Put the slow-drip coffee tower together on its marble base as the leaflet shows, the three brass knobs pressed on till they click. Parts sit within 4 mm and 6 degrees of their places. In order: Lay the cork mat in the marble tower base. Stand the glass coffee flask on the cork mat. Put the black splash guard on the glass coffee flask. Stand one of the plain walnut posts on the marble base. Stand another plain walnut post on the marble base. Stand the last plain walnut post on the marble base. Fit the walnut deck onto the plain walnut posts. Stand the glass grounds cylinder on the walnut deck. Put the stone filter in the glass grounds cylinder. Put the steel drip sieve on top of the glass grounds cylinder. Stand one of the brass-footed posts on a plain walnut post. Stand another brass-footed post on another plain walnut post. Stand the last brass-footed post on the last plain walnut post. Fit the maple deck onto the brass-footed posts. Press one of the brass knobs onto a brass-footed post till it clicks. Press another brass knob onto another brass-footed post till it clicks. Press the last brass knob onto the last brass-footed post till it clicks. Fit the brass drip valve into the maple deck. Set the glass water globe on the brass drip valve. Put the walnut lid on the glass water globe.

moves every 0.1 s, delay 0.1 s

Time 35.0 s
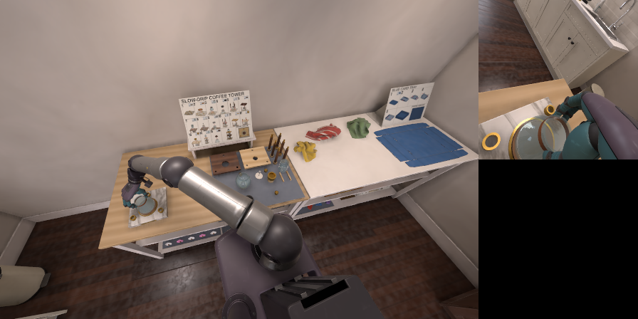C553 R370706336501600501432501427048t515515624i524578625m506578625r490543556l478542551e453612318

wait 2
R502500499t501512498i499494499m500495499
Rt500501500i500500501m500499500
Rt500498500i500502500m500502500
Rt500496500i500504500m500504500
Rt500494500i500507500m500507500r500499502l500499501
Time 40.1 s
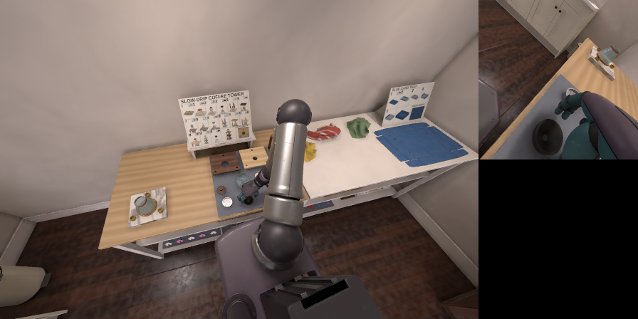C553 R514722342500600500405500469070t515504624i524589625m506589625r490540566l479539560e542583347

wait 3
R499500499
hold
hold
R500505499t500503500i500499500m500499500
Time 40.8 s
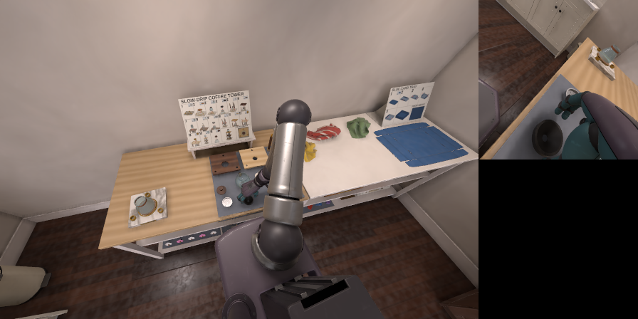C553 R513722342500600500405500469070t515504624i524589625m506589625r490540566l479539560e541583347

R500510499t501508500i500497500m500496500r500500499l500500499
R500514499t500503500i500499500m500498500r499500500l501500500
R500515500t500507500i500496500m500495500r500500499l500500499
R501511499t500498500i500499500m500500501r500500501l500500501
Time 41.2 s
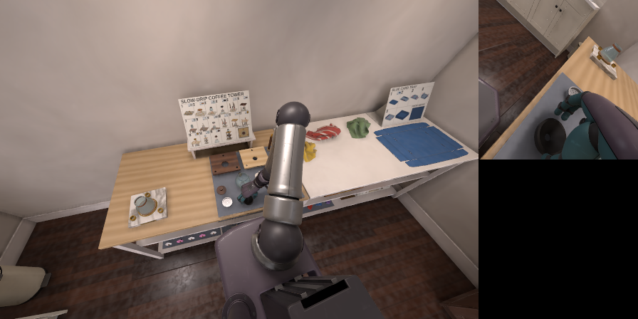C553 R513726342500600500405500469061t515510624i524587625m506586625r490540565l479539559e542587349

Rm500501500
hold
Rt500504500i500495500m500495500
Ri500495500m500495500l500500499
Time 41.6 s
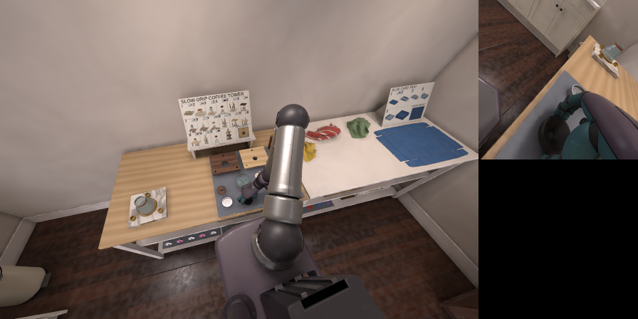C553 R513728341500600500405500469058t515510624i524583625m506583625r490540566l479539560e543588349

Rt500505500i500495500m500495500
Rt500504500i500495500m500495500
Rt500499500i500495500m500495500
Rt500502500i500499500m500499500
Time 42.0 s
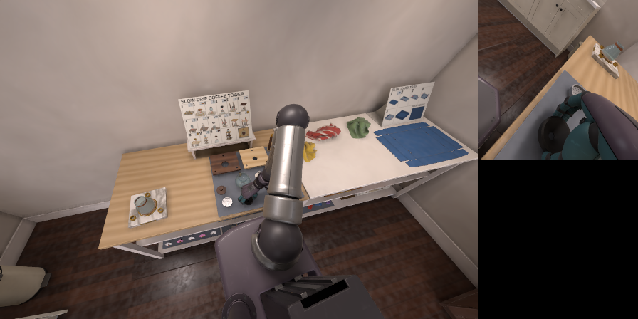C553 R513728341500600500405500469053t515511625i524579626m506579625r490540566l478539559e543588349

Rt500509499i500499499m500499499r500500498l501500499
Rt501516498i500497499m500497499r500500497l501500497
Rt501515498i499494499m500494498r500500497
Rt501514498i499491499m500491498r500500497l501500497
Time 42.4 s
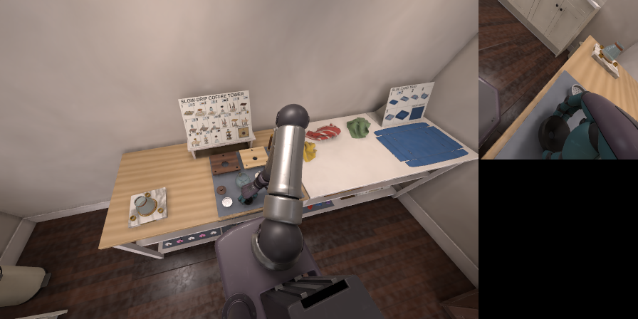C553 R513728341500600500405500469051t515515624i524580625m506581625r490540564l479539557e543588349

Rr500500497
Rr500500497l500500498
Rm500492499r500500497l500500498
hold
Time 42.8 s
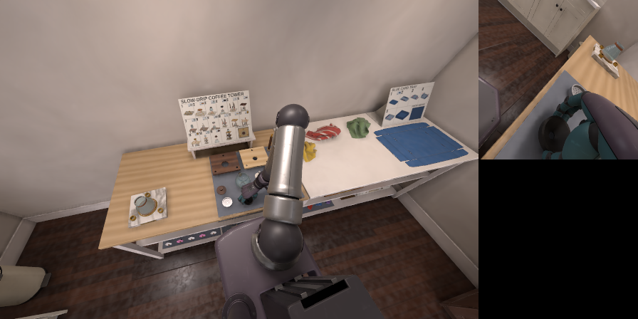C553 R513728341500600500405500469050t515514624i524579625m506580625r490540560l479539554e543588349

Rt501515499r500501497l500501498
R500496500
R500490500
R500481499t500515498i499493500r500501499l500501499
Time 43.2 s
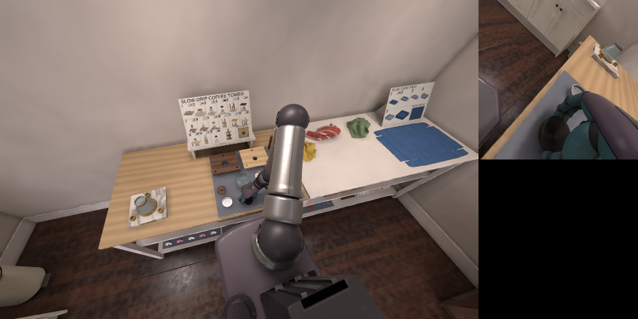C553 R513727342500600500405500469050t515514625i524579625m506579625r490541557l479540552e542587349

R500472499
R498470498
R496474499t501515498r499501499l500501499
R488481498
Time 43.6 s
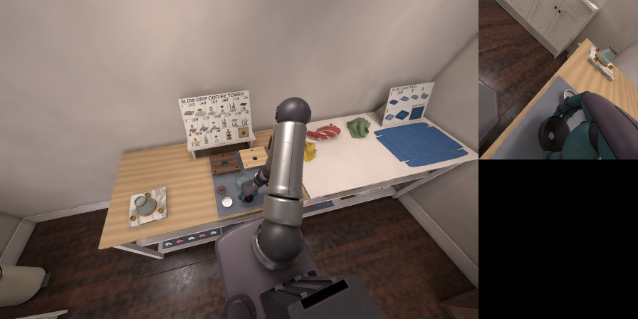C553 R513717342500600501405500469050t515514625i524579626m506580625r490542556l478542551e539579345

R477485497e488486493
R462485496500499500500e482487494
R448484495500498500500
R439484494500498500500
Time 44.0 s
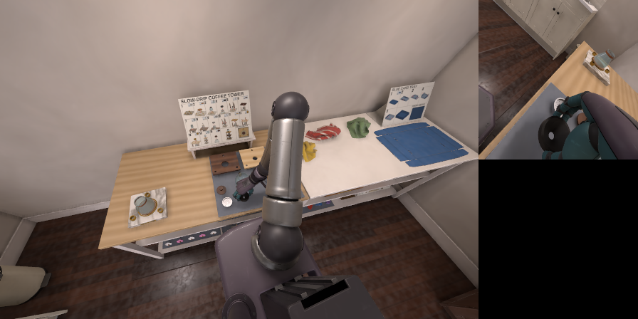C553 R500712341500600500405500468050t515514625i524579626m506580625r490542556l478542551e533574343

R433485494500498500500
R432485494501498501500
R431485494501498501500e463492492
R432485494501498501500e463493491
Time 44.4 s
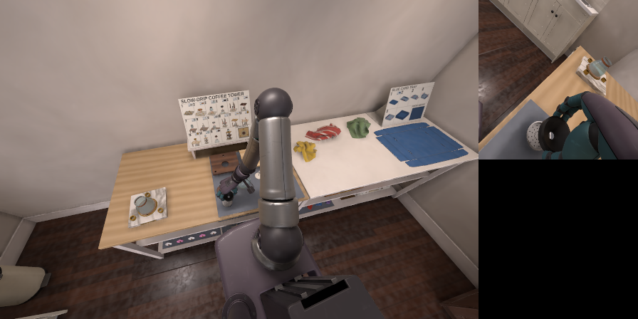C553 R480708340500600501406501466050t515514625i524579626m506580625r490542556l478542551e520570341

R432486493500498500500e461495490
R432487493500498500500
R431487493500498500500
R431487494501498501500
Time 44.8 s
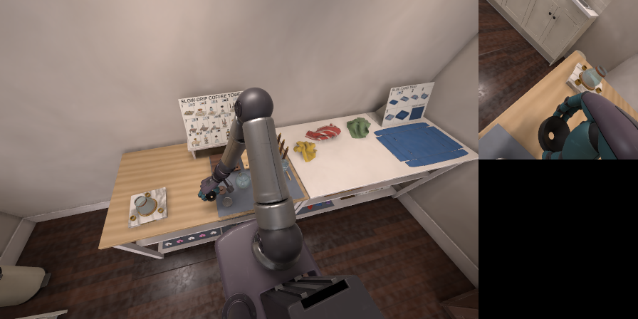C553 R457703339501600501407501463050t515514625i524579626m506580625r490542556l478542551e506569338

R431487494501498501500
R432488494501498501500
R432489494500498501500e457505480
R432489493500498501500e458507480
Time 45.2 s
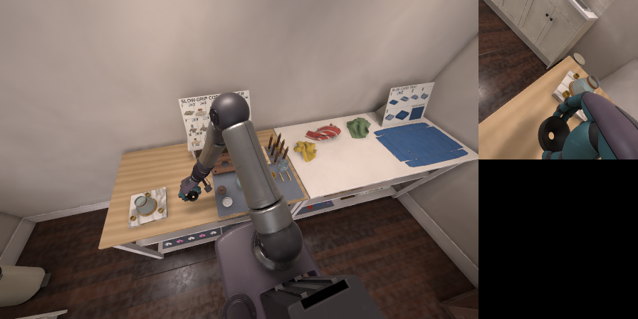C553 R433700338500600501408501461050t515514625i524579626m506580625r490542556l478542551e491569332

R432489494500498500500e459509479
R432489494501498500500
R432490493501498500500
R432491494501498501500
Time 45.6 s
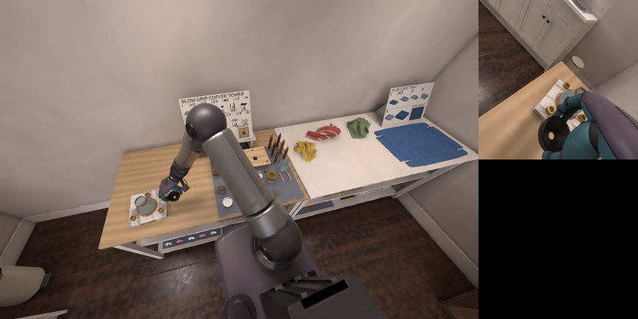C553 R407696337501600501409501459050t515514625i524579626m506580625r490542556l478542551e476572325

R431492494501497501500
R432493494e462528478
R432495493500498501500e464532479
R437497494500498501500e467536482
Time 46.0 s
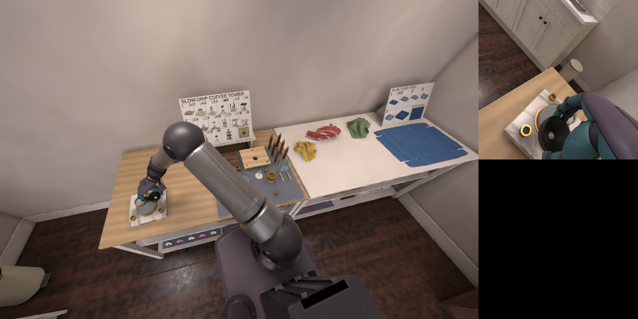C553 R387694336500600502410501456050t515514625i524579626m506580625r490542556l478542551e463580317

R445500495e471537485
R459504496e478533490
R475508497501499500500e485527495
R488508498
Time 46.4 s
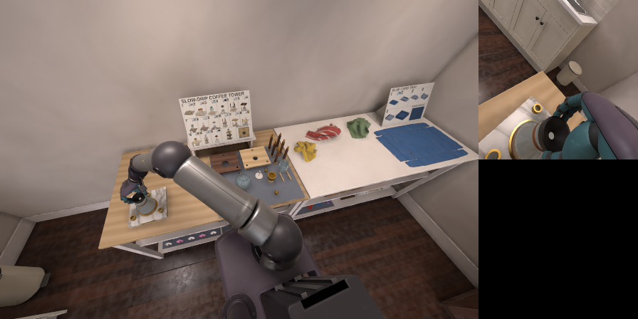C553 R371696336500600502411501455050t515514625i524579626m506580625r490542556l478542551e455591313

hold
R500502499
hold
hold
hold
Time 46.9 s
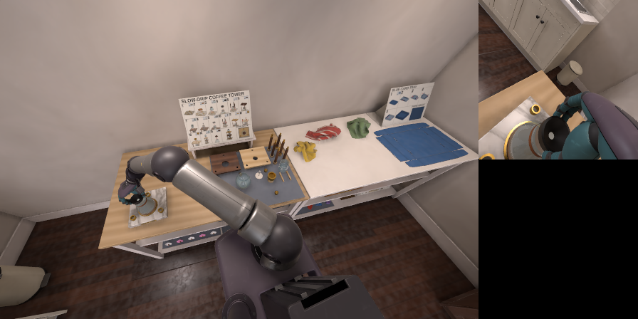C553 R370697336500600502411501454050t515514625i524579626m506580625r490542556l478542551e454593313

hold
R502498500
R503498500
hold
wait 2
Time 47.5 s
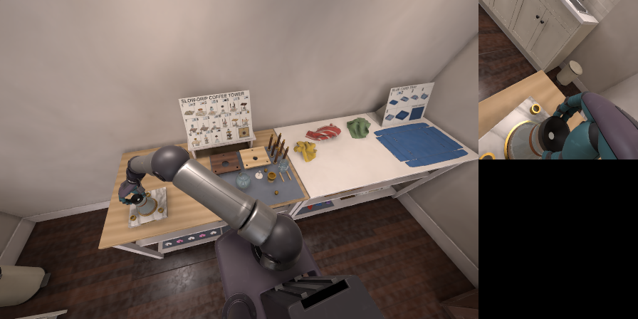C553 R370697336500600502411501454050t515514625i524579626m506580625r490542556l478542551e454593313

R502501500
R502503499499500500500
R502504499
R501505499
R501508500
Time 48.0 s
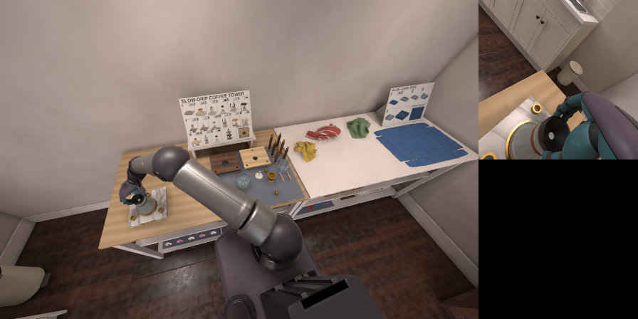C553 R370699336501600501411501454050t515514625i524579626m506580625r490542556l478542551e454594314

R501511500
R501509500
hold
hold
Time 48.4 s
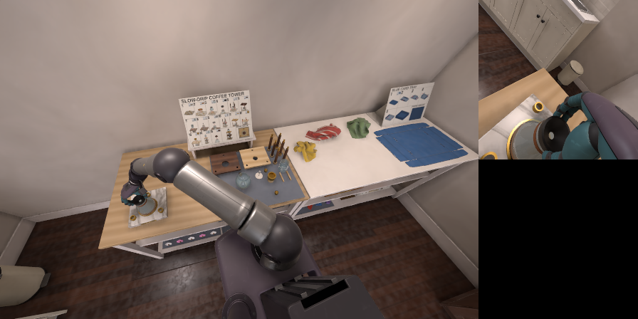C553 R370702336500600501411501454051t515513625i524579625m506580625r490542556l478542551e453597314

hold
Rt500508499i500496499m500496499
Rt501500500i500499500m500499500
Rt500498500i500502500m500502500
Rt500496500i500505500m500504500
Rt500494500i500507500m500507500r500499502l500499501
R501499499t500495500m500505500r501497503l501497503
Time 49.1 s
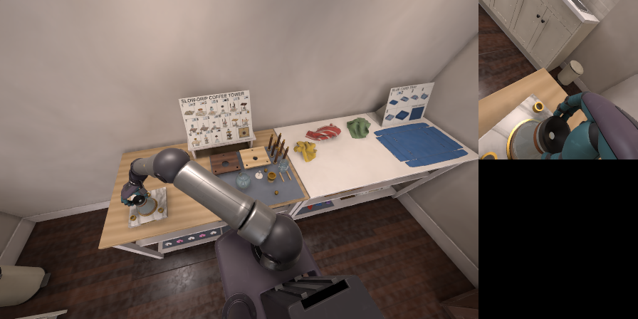C553 R370702336501600501411501454060t515509625i524584625m506584625r490542556l478542551e454597314

Rt500498500r500499506l500499504
Rr500500504l500500504
Rr500500503l501499504
Rr500500502l501499504
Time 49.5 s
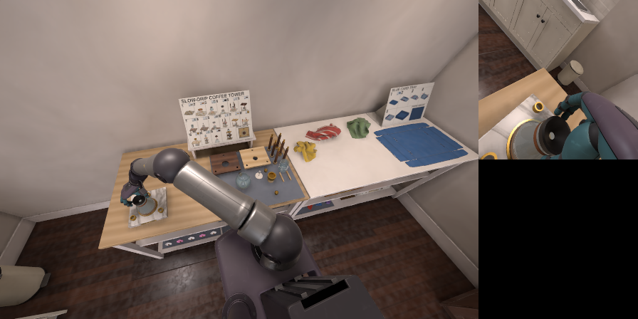C553 R370702336501600501411501454065t515507625i524587625m506587625r490540562l478540556e453597314

Rr500500502l501499503
Rr500500502
R501495499r500500502l500500501
R501488499r500500502
R502482499
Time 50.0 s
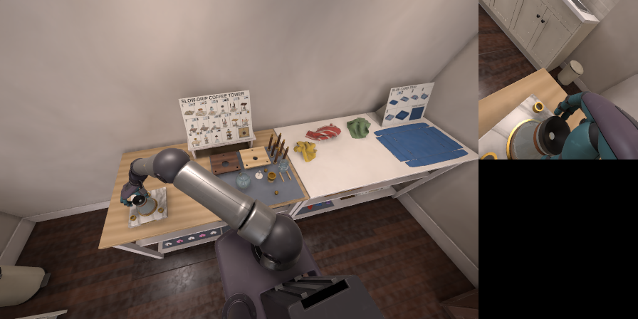C553 R370701336501600501411501454065t515507625i524587625m506587625r490540565l479539559e454596314

R502479500
R507480502500501501500t500511500i500488500m500488500
R516484506500503501500
R530487511500505500500t500511500i500488500m500488500
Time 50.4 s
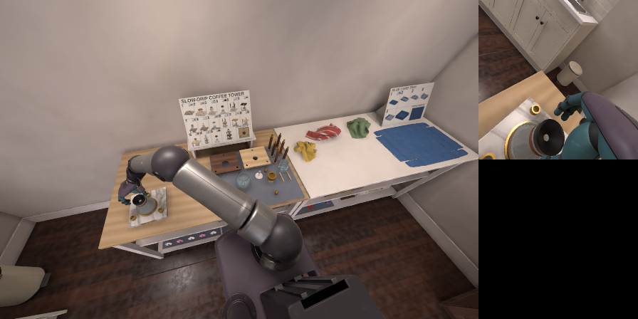C553 R372695336500600501410500455047t515515625i524577626m506577625r490540566l478539559e456590314

R544489517500508500500t500509500m500495500e524469514
R555490522500510500500t500502500i500495500m500495500e531465518
R563490525500511500500t500503500e537464520
R566491526500511500500t500503499i500497499
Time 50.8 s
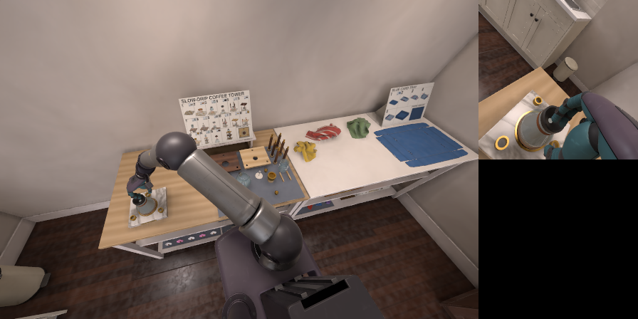C553 R388692343500600501406500465034t515521625i524570626m506570625r490540566l478539559e465579318

R568491526499511500500t501512497i499494498m500495498r500500498l500500498
R568492527499512500500t500503500i500498500m500498500r499500500l501500500
R568492527500512500500t500507499i500497500m500496499r500500498l501500499e541476516
R568493527500512500500t499495501i500503501m500502501r500500501l500500501e542478515
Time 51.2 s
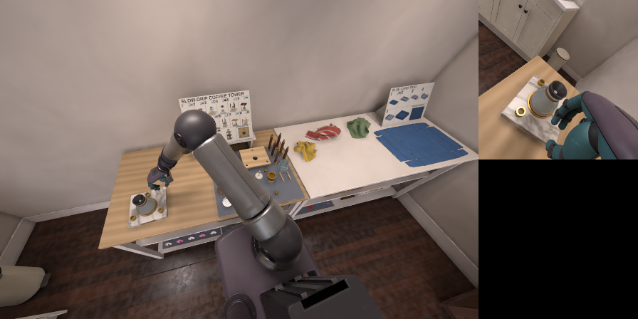C553 R410689351499600501402500478023t516528624i524566625m506567625r490540565l479539559e479569324

R569493527500512499500l500500501e542481514
R569494527500512499500
R568494527500512500500
R568494527500511500500
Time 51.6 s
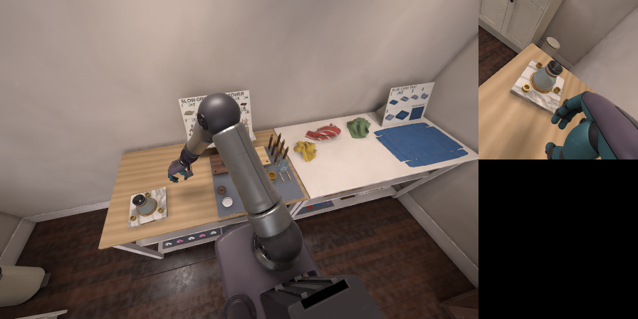C553 R433687360500600501400500492029t515524624i523569625m506569625r490540566l479539560e494562328

R568494527499511500500
R569494527499512500500
R569494527500512500500e534492504
R568495527500512500500e534493504
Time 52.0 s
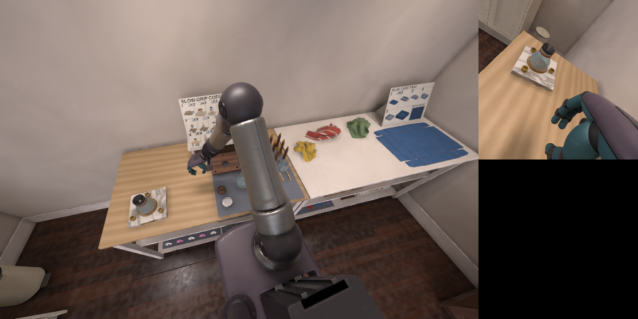C553 R453685367500600501400499504030t515524624i523569625m506569625r490540566l479539560e505559329

R568495527500512500500e532495504
R568496527500512500500e529497504
R569496527500512499500e527498504
R568496527500511499500
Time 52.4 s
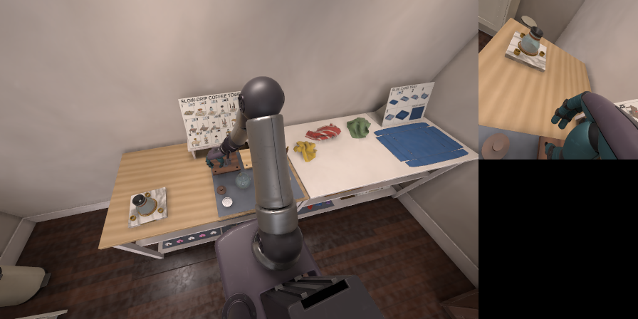C553 R478684377500600501402499520030t515524624i523569625m506569625r490540566l479539560e516557330

R568495527500512500500
R568496527500512500500
R568496527500512500500
R568497527500512500500
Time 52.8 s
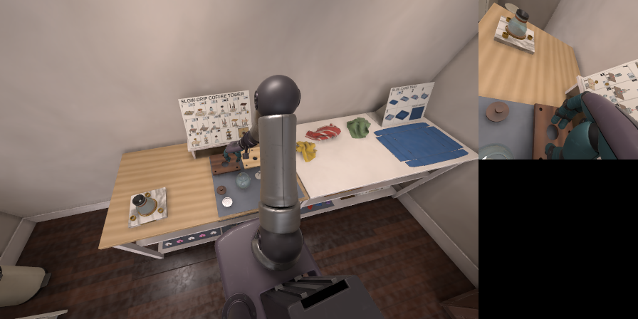C553 R498683384500600501405500531030t515524624i523569625m506569625r490540566l479539560e524558331

R568498527500512500500e525509509
R568498527500512500500e526511509
R568498527500512500500e526513510
R568498527500512500500e525515511
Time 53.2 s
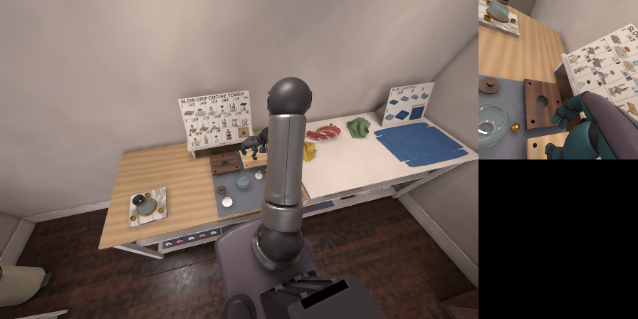C553 R521682393500600501410499544030t515524624i523569625m506569625r490540566l479539560e532561334

R568499527500512500500e525517511
R568500527500512500500e525520512
R567502527500512500500e526522513
R562503525500511500500e525523512
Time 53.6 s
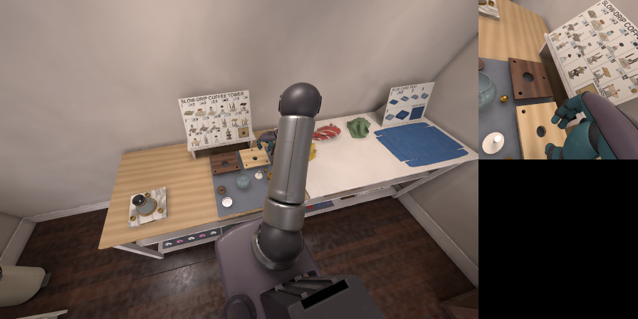C553 R544682402499600500417499556030t515524624i523569625m506569625r490540566l479539560e541567337

R554505521500509499500
R542508516500507499500
R526510509500505500500
R513509504
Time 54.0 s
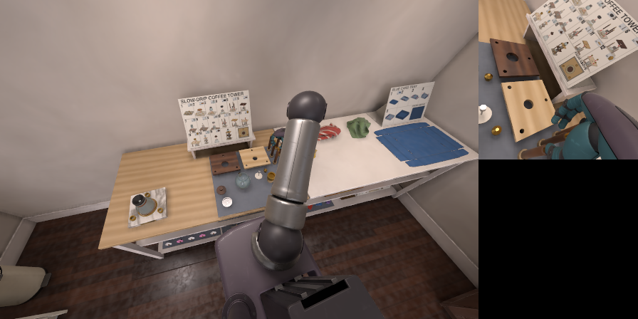C553 R562684408500600500424500565030t515524624i523569625m506569625r490540566l479539560e547575340

hold
R501502500
hold
hold
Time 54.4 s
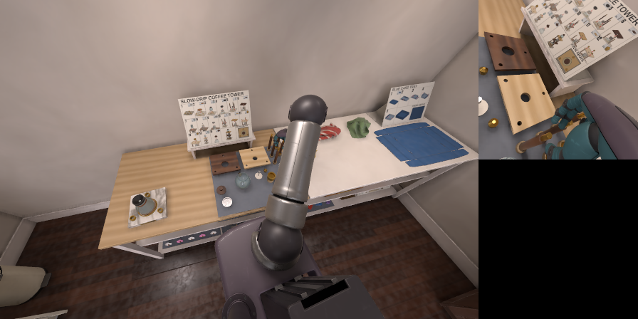C553 R564686409499600500425500566030t515524624i523569625m506569625r490540566l479539560e548576341

hold
hold
hold
R499499498
R498499498
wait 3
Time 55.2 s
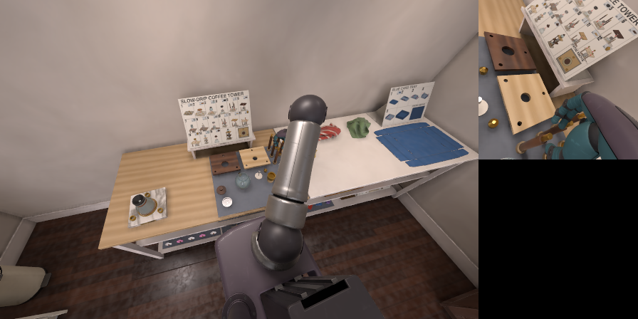C553 R564686409499600500425500566030t515524624i523569625m506569625r490540566l479539560e548576341

hold
R500504499t500502500i500499500m500499500
R500511499t500503500r500500498l500500498
R500522499t500502500r501500500l501500500
R500531499t500502500i500499500m500498500r500500499l500500499
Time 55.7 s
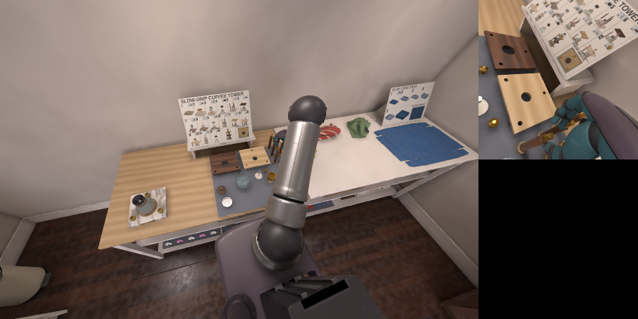C553 R564689409499600500425500566027t515526624i523568625m506568625r490540565l479539559e549578342

R500537499m500499500r500500501l500500501
R500538499t500502500i500499500m500499500r500500499l500500499
R500531499501500499500m500499500r500500501l500500501
R499523499t500499500e507515505
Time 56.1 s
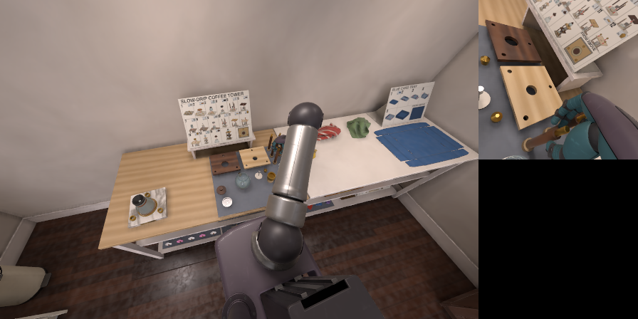C553 R564702409499600500425500566023t515528624i523567625m506566625r490540565l479539559e551586346

R499512499t500499500
hold
R500501499m500501500
Rt500504500i500495500m500495500
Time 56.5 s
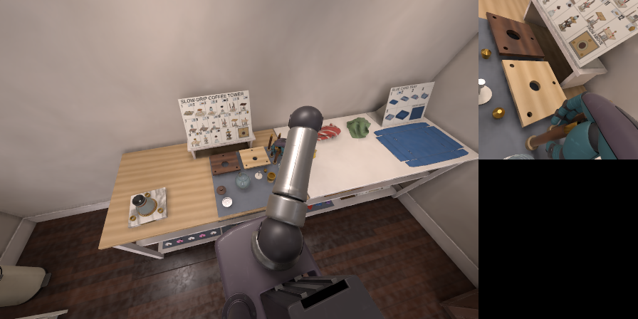C553 R564705409500600500425500566024t515527624i523567625m506566625r490540566l478539560e552588346

hold
Rt500504500i500495500m500495500
Rt500503500i500495500m500495500
Rt500503500i500495500m500495500
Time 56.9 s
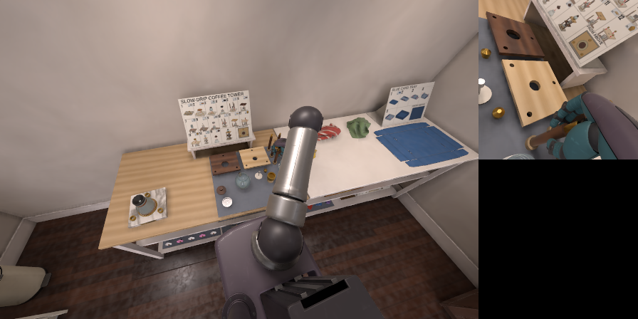C553 R564705409500600500425500566013t515531624i523560626m506559626r490540566l478539560e552588346

Rt500499500i500495500m501500500
Rt500501499i500499499m500499499
Rt500504499m500498499r500500499l501500499
Rr500500498l501500498
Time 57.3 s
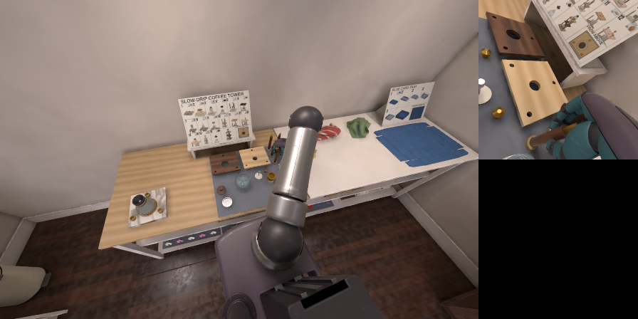C553 R564705409500600500425500566013t515531624i524558625m506559625r490540566l479539559e552588346

Rr500500497
Ri500499500r500501498l500501498
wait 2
R499492499
R499485499
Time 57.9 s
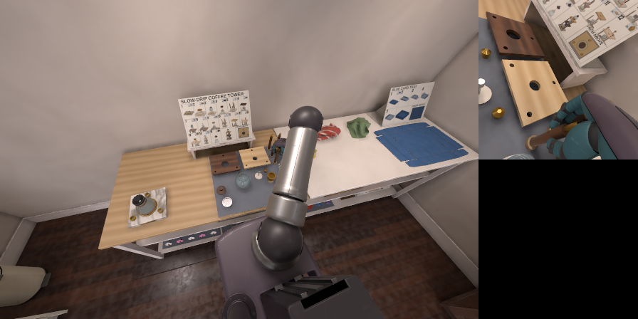C553 R564705409500600500425500566012t515532624i524559625m506559626r490541563l479540557e552588346

R500473499
R499467498
R498468498
R495475497500499500500
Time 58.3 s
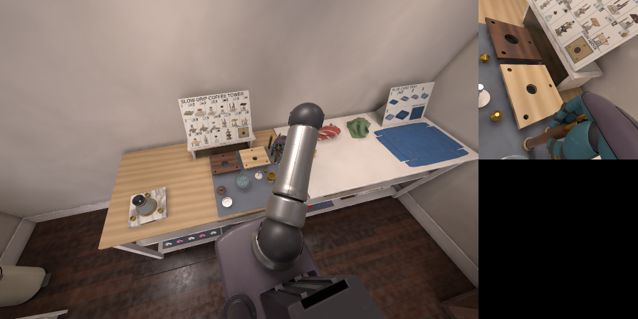C553 R564697409500600500425500566012t515532624i524559625m506559626r490541563l479540557e550581344

R485484494500498500500
R473490490500496500500
R457493485500494500500e483482493
R445494482500492500500e479480492
